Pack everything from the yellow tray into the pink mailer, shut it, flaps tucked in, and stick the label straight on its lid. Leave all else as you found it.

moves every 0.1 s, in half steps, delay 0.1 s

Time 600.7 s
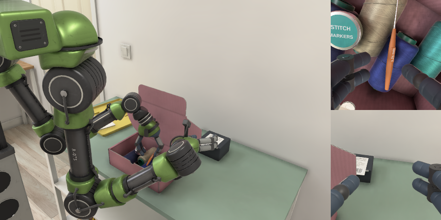C526 R535625445563524574578476442064t500459645i512540647m488540647e440651401 L483662479500600500597500475053t500536646i512466647m488466647e390646473

L390472587500478503500t500528500i500472500m500472500
L384486601500476500500t500521500i500478500m500478500
L384494609501474498500t500514499i500486499m500486499
L386500613503472497500i500493499
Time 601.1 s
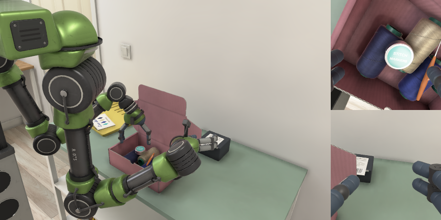C526 R534625445563524574578476442064t500459645i512540647m488540647e440651401 L463658496500600500599500488109t500564646i512437647m488437647e378649475

L387500612503472497500
L387502612503472497500t500501500
L387500612504472498500
L386502613504472498500
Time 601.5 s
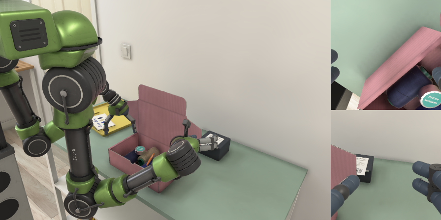C526 R534625445563524574578476442064t500459645i512540647m488540647e440651401 L444658516502600501600498505114t500567645i512435647m488435647e366651474

L391504617504472498500
L400508622503470500500
L415514632502468501500
L428520638502466504500
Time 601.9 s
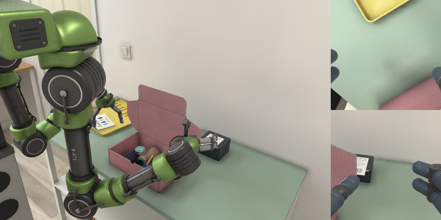C526 R534625445563524574578476442064t500459645i512540647m488540647e440651401 L427660537503600502597497523114t500567645i512435647m488435646e363651475

L438526644503464505500
L440528646503464505500
L443528645503464505500
L444524641503466505500
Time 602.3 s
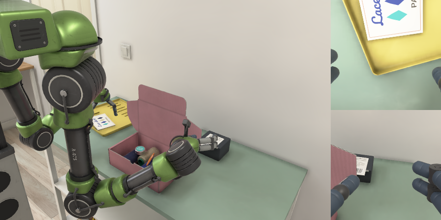C526 R534625445563524574578476442064t500459645i512540647m488540647e440651401 L416664562500600503590499543115t500567645i512435647m488435646e367650485

L452522622503470505500
L461518596502476504500
L477510559502484501500
L490504528502492501500
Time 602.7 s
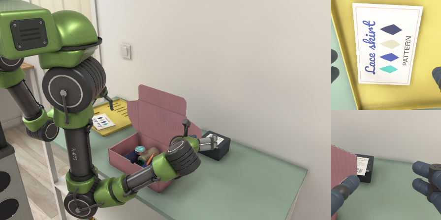C526 R534625445563524574578476442064t500459645i512540647m488540647e440651401 L409668580497600503583501556115t500567645i512435647m488435646e368647495

L496500507
hold
hold
hold
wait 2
